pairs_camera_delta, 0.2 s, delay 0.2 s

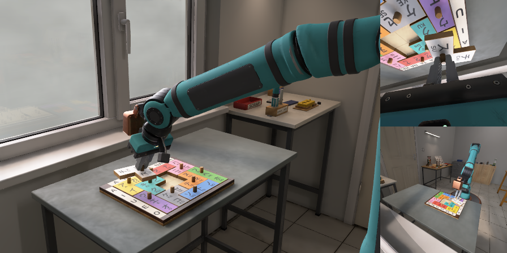R -138 110 1039, -33 69 64, -78 18 -60, 11. Camera 534, 1 -95 -31

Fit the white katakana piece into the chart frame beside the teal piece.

position x=+22 y=-2 z=+15 rotation rx=-0.2 ry=+18.9 rz=+6.1 grip=-10
